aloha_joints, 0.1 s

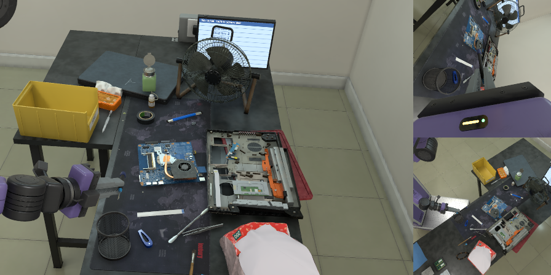R joints -7 -67 43 125 107 -33 10, 457 -219 199, 87 8 -49, 49 4 87, 11. Torso joints 572. Camera -12 -923 1020, 58 53 -62, 71 -70 7
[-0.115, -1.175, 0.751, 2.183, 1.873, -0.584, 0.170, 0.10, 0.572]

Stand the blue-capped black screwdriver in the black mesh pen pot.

[-0.140, -1.181, 0.790, 2.177, 1.868, -0.641, 0.055, 0.00, 0.572]
